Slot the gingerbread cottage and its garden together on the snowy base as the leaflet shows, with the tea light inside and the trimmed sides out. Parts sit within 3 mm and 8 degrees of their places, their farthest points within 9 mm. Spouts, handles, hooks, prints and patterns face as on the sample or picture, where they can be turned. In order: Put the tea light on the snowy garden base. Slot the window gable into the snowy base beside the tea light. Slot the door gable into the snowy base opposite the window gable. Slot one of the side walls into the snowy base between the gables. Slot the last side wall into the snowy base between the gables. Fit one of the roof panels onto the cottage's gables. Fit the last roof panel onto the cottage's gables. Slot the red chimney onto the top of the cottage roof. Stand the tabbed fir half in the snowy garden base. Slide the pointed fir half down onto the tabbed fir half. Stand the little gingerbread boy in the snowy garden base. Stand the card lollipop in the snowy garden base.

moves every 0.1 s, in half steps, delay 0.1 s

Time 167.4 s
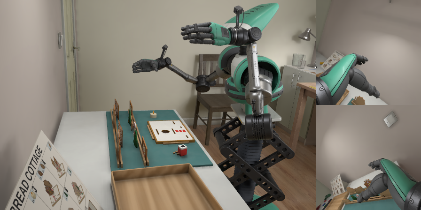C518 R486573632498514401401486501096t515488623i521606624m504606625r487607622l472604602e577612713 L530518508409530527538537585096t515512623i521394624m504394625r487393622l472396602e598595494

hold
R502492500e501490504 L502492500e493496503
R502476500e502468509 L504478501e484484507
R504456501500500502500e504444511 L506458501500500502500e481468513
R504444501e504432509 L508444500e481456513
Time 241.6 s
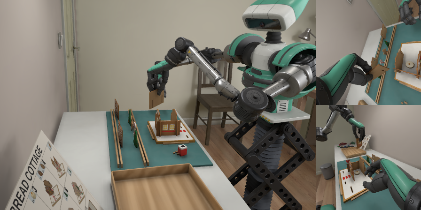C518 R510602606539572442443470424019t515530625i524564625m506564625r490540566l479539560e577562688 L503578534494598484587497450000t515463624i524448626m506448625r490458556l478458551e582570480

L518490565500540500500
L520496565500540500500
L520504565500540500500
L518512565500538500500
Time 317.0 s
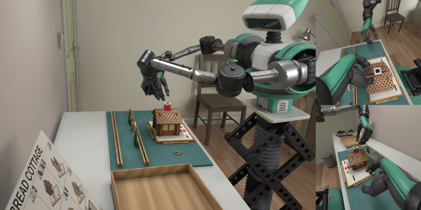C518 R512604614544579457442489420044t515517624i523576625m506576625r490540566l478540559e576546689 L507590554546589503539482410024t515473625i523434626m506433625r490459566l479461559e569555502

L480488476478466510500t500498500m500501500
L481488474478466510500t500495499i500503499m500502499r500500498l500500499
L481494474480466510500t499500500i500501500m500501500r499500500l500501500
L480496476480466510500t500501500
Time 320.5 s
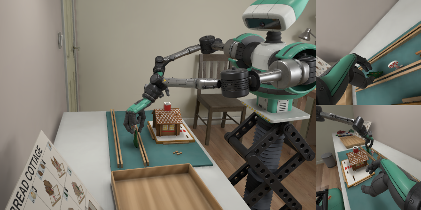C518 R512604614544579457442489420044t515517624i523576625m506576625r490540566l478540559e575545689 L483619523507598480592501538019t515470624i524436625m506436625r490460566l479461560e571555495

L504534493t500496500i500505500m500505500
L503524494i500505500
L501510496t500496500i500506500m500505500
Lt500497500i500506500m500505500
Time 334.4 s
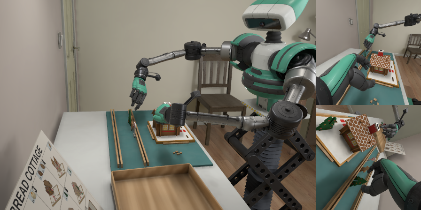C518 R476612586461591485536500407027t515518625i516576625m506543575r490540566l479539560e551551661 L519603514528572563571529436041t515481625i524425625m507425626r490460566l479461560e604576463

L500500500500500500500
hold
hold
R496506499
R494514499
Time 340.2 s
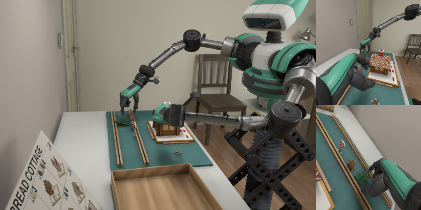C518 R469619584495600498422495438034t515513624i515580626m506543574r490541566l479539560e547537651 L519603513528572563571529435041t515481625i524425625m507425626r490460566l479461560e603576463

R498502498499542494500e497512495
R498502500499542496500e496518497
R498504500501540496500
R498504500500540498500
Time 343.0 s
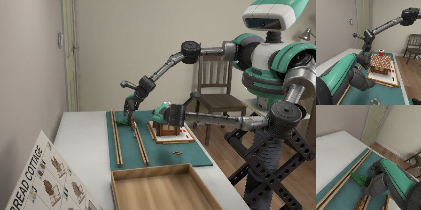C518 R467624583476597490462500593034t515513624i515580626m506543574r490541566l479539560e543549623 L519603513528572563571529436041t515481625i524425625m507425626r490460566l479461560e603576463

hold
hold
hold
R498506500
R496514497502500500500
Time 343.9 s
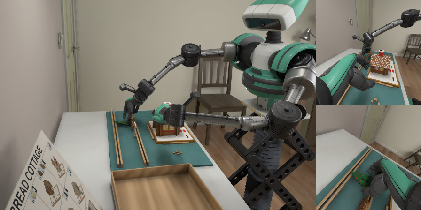C518 R466628582475596491465500594034t515513624i515580626m506543574r490541566l479539560e543553619 L519603513528572563571529436041t515481625i524425625m507425626r490460566l479461560e603576463

R496514499
R498508500
hold
hold
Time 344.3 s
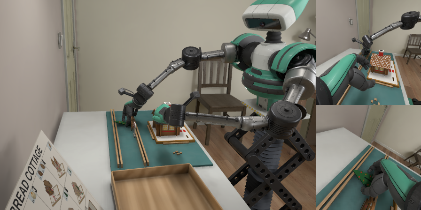C518 R465632582475596492465499594034t515513624i515580626m506543574r490541566l479539560e544556616 L519603513528572563571529436041t515481625i524425625m507425626r490460566l479461560e603576463

Rt500502500i500497500
Rt500505500i500495500
Ri500495500
Ri500494500
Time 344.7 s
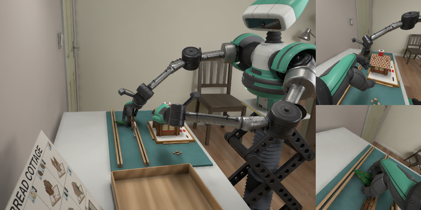C518 R465632581475596491465499594030t515515624i515577626m506543574r490541566l479539560e544556616 L519603513528572563571529436041t515481625i524425625m507425626r490460566l479461560e603576463

Rt500504500i500494500
Rt500499500i500497500
Rt500505500i500495499r500500499l500500499
Rt501511499i501490498m500500497r500500497l500500498
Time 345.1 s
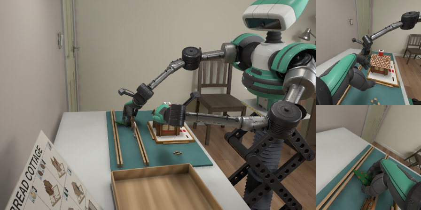C518 R465632582475596492465499594027t515516624i515573626m506543574r490541566l479539560e544556616 L519603513528572563571529436041t515481625i524425625m507425626r490460566l479461560e603576463

Rt501516497i502486497l501500497
Rt501513498i502490498m500500497r500500497
Rt500509499i501492499m500500497r500500497l501500497
R500500500m500500497r500500497
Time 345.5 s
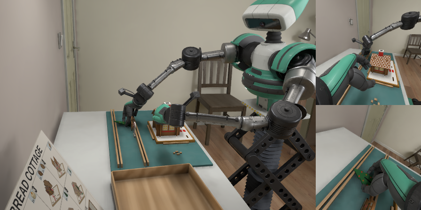C518 R465632582475596492465499594023t516519624i516572625m506543571r490540563l480539557e544556616 L519603513528572563571529436041t515481625i524425625m507425626r490460566l479461560e603576463

Ri500491498m500500497r500500497l500500498
Rm500500497r500500497l500500498
R500500500t500509498i501490498m500500497l500500498
R500496500t500510498m500500497r500501497l500501498
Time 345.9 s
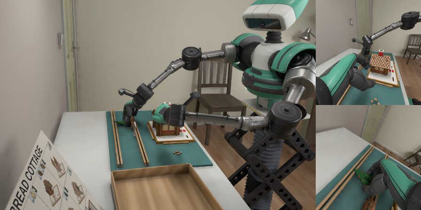C518 R465632582475596492465499594024t515519624i515572625m506543567r491540559l479539554e544556616 L519603513528572563571529436041t515481625i524425625m507425626r490460566l479461560e603576463

R500488500m500500497
R500480500i501489498m500501498l500501499
R500470500r499501499l500501499
R500460500t500511498m500501499e496470507
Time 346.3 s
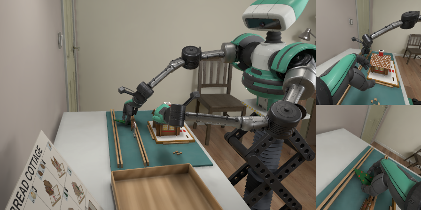C518 R465631582475596492465499594024t515519624i515572625m506544564r491541557l479540552e544555617 L519603513528572563571529436041t515481625i524425625m507425626r490460566l479461560e603576463

R500456500r499501499l500501499
R502464502i502488498r500501499
R502478500500500498500t500512498
R500488500
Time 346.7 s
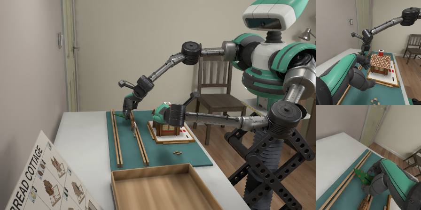C518 R465622582475596492465499594024t515519624i515572625m506545563r490542556l478541551e543549619 L519603513528572563571529436041t515481625i524425625m507425626r490460566l479461560e603576463

Rr500501500
Ri501487497
Rt500513498
hold
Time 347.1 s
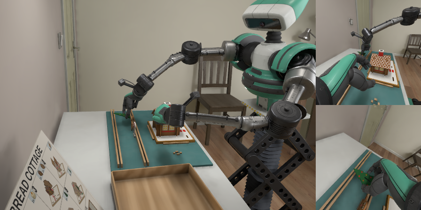C518 R465622582475597492465499594024t515519624i515572626m506545563r490543556l478541551e543549619 L519603513528572563571529436041t515481625i524425625m507425626r490460566l479461560e603576463

Lt500503500i499495501m499504498
Lt500513502i497485502m499518487
Lt500523500i495477500m499530468
Lt500526498i493476497m500524458
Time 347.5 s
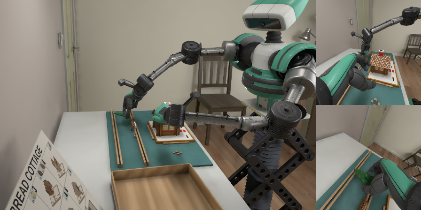C518 R465622582475597492465499594024t515519624i515571625m506545563r490543556l478541551e543549619 L519603513528572563571529436048t515490626i522414627m506438617r490460566l479461560e603576463

Lt500518497m501512465
Lt500510498m501502481
hold
Li499499500
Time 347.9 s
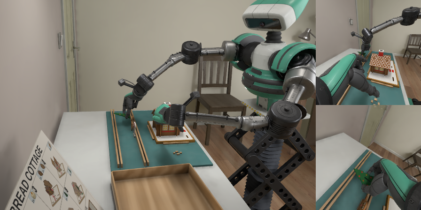C518 R465622582475597492465499594024t515519624i515571625m506545563r490543556l478541551e543549619 L519603513528572563571529436071t515512623i516395624m506457576r490460566l479461560e603576463

Lm500500499
R500498500i502486497 Lt500493502i499502501
R498494498498496500500t500514497 L502496502501502504500t500487501i500507501
R499488494496492497500 L504492503502504509500t500485501i500512501
R500478490495486495500t500515497 L507486507507508516500t500489500i500513501
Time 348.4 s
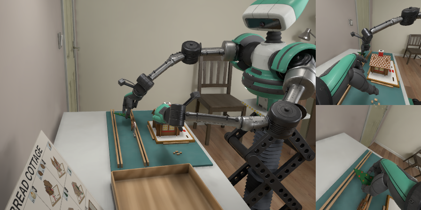C518 R465621581476596491463500593024t515519624i515571625m506545563r490543556l478541551e543548619 L519602514527572563570530435059t515503625i515401625m506457574r490460566l479461560e603576463

R499470485494478491500 L509482508510512520500t500489500i500512500
R498460481492470490500 L510476510511516527500t500488500i500512500
R498456477488466487500 L512474513512518531500t500488500i500511500
R503454476488466487500 L513470515514520533500t500498500i500502500
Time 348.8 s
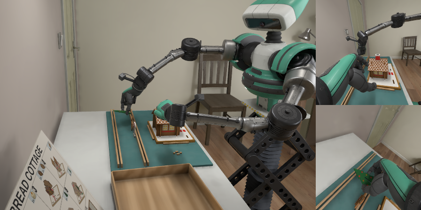C518 R465615578484597483449507586024t515519624i515571625m506545563r490543556l478541551e543545623 L520598515522572566558545432036t515488625i515417626m506457574r490460566l479461560e604577464

R505454476486464489500 L515472515513520535500t501489499i501511499m500500498r500500498l500499498
R511458478486464489500e501476535 L514472513512518535500t500499500i500504500m500499500r499500500l501500500
R512460480483464491500 L514470513510518534500i500502500m500500501
R516460479483464491500 L513470515510518534500t499502500i499498500m500500501r500500501l500500501
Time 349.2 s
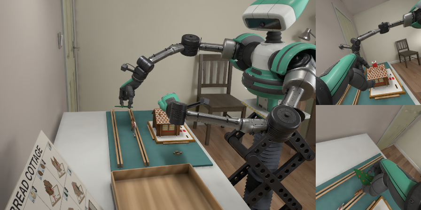C518 R466607573495596473433517572024t515519624i515571625m506545563r490543556l478541551e543540630 L522594518515571569538560430025t515481624i516426625m506456573r490460565l479461559e604580465

R520462480481466492500 L513470515510520534500e493502507
R524464480481466492500 L513472515509520536500e491500506
R530466481479466492500 L512472513507518536500
R532466482479466494500 L514472513507518536500
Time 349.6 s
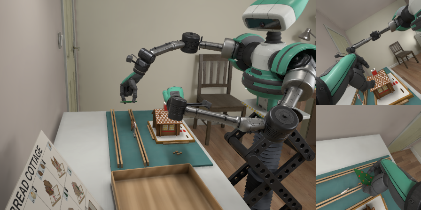C518 R471599568511591461418530548024t515519624i515571625m506545563r490543556l478541551e543538638 L525587522506569572509572431027t515482624i515424625m506456574r490460566l478461560e603581466

R538470483479468494500 L514472513507518536500
R542472484476468495500 L513470515505518536500
R544474484474468495500 L513470515503516535500
R547474487474468497500e514508545 L513470515503516537500
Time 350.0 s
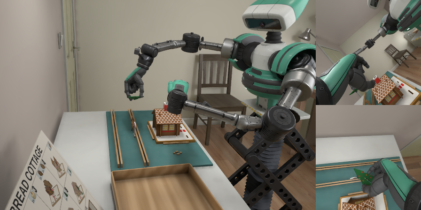C518 R479593564524584451411539523024t515519624i515571625m506545563r490543556l478541551e545539647 L527581524498566575482573434027t515482624i515424625m506456574r490460566l478461560e601581468

R552476486474470497500 L513472515503516537500
R558476487472470499500 L514472513503516537500
R562480488472470499500 L514472513503516537500
R563480488472472499500 L513470515501516539500e490492500
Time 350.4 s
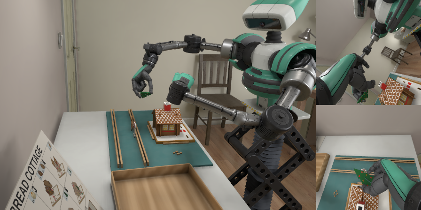C518 R490588561536574443409541496024t515519624i515571625m506545563r490543556l478541551e548542656 L529576527489563577457567439027t515482624i515424625m506456574r490460566l478461560e600581469

R567482489470474498500 L513470515499516538500e490490498
R571486490470474498500 L514472513499516538500e492490498
R575486490469474500500 L513472515499514536500
R579488491467476502500 L511478518497512534500
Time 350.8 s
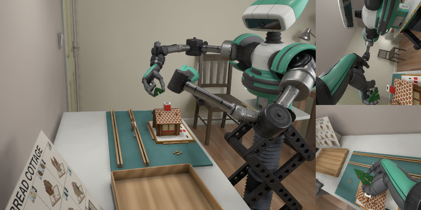C518 R505584558547562437412538471024t515519624i515571625m506545563r490543556l478541551e552547665 L532570530481560578434551445027t515482624i515424625m506456574r490460566l478461560e598580469

R583490494467478500500e531528541 L508488524499510528500
R576492495469480500500e528524534 L501498527498508520500
R564492494473482501500 L499506528499506514500
R546496495482488500500 L495510524
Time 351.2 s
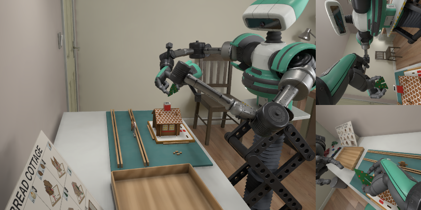C518 R519581556555550434417530453024t515519624i515571625m506545563r490543556l478541551e558552672 L532567534476557579423539449027t515482624i515424625m506456574r490460566l478461560e596579471

R529496496488492500500 L494510519
R515498497
R506500499
hold
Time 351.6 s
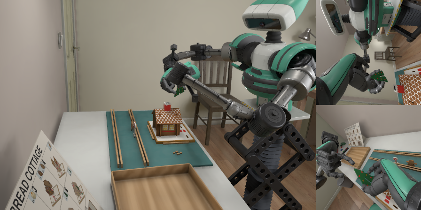C518 R526581555559544433420525445024t515519624i515571625m506545563r490543556l478541551e561555675 L531569538476557579421536450027t515482624i515424625m506456574r490460566l478461560e595580473

hold
L499502504
L496506507
L495512515502502500500
L491516523
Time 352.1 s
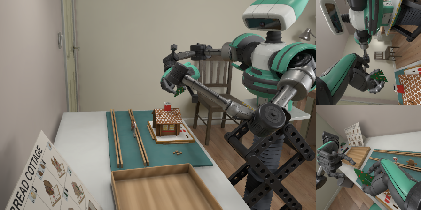C518 R526581556560544433420525445024t515519624i515572625m506545563r490543556l478541551e561555675 L531570539476556579421536450027t515482624i515424625m506456574r490460566l478461560e595580473

L490520529
L490522533
L491522533
L492520531
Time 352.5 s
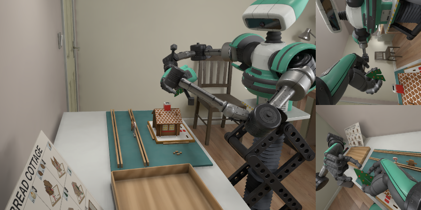C518 R526581556560544433420525445024t515519624i515571625m506545563r490543556l478541551e561555675 L529574545477556580421537451027t515482624i515424625m506456574r490460566l478461560e593582476

L493516523
L497510516
L498504508
hold
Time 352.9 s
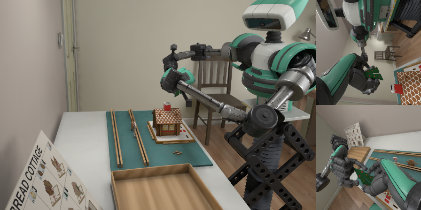C518 R526581556560544433420525445024t515519624i515572625m506545563r490543556l478541551e561555675 L528577549476556580421537451027t515482624i515424625m506456574r490460566l478461560e592584479

hold
Lt500497500i500503500
Lt500495500i500505500
hold
Lt500496500i500505500
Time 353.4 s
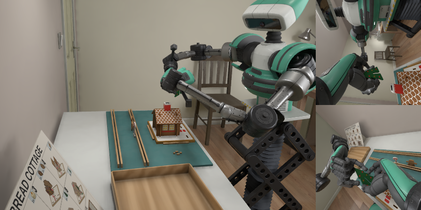C518 R526581556560544433420525445024t515519624i515572625m506545563r490543556l478541551e561555675 L528577549476556580421537451024t515480624i515426625m506456574r490460566l478461560e592584479

Lt500496500i500505500
Lt500496500i500505500
Lt500501500i500505500
Lt500498499i500503499
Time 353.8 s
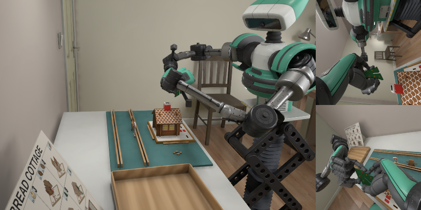C518 R526581556560544433420525445024t515519624i515571625m506545563r490543556l478541551e561555675 L528577549476556580421537451018t515476624i515431625m506456574r490460566l478461560e592584479

Lt501490498i501509498m500500498r500500498l501500498
Lt502483496i502514496m500500497r500500497
Lt501482496i502515496m500500497l501500497
Lt501483496i502516496m500500497r500500497
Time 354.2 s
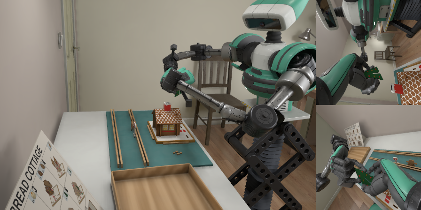C518 R526581555560544433420525445024t515519624i515572625m506545563r490543556l478541551e561555675 L528577549476556579421536451015t515475624i515433625m506456572r490460564l479461558e592584479

Lm500500497r500500497l501500497
Lm500500497r500500497
Li502516495m500500497r500500497l500500498
Lm500500497r500499497l500500498
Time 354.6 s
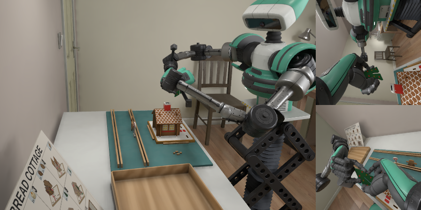C518 R526581555560544433420525445024t515519624i515572625m506545563r490543556l478541551e561555675 L528577549476556580421537451014t515474624i515434625m506456569r490460561l479461555e592584479

hold
Lm500500497r500499498l500499498
hold
hold
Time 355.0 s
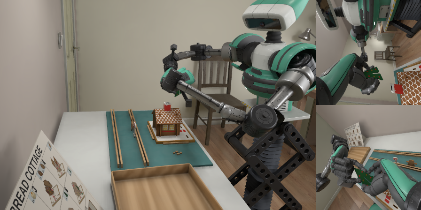C518 R526581555560544433420525445024t515519624i515572625m506545563r490543556l478541551e561555675 L528577549476556580421537451014t515474624i515434625m506456565r490459558l479460553e592584479

Lm500499498r499499499l500499499
hold
L500498498
Lr500498499l500499499
Rt498514498i502485497
hold
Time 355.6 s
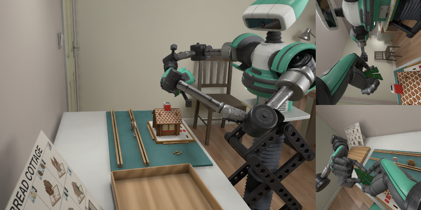C518 R526581555560544433420525445024t515520624i515572625m506545563r490543556l478541551e561555675 L528577549476556580421537451015t515474624i515434625m506455562r490457556l478458551e592584479

hold
Rt499507499i501492499
Rt500500499i500499500
Rt500499500i500501500
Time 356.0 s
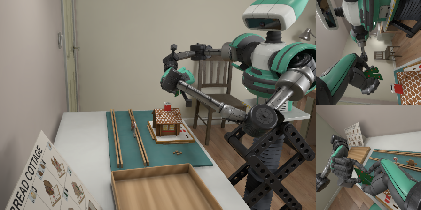C518 R526581555560544433420525445024t515520624i515573626m506545563r490543556l478541551e561555675 L528577549476556580421537451015t515474624i515434625m506455562r490457556l478458551e592584479

Rt500498500i500501500
Rt500498500i500501500
Rt500497500i500502500
Rt499494500i500507499m500499504r500498503l500500502
Rt499496500m500498507r500497504l500499503
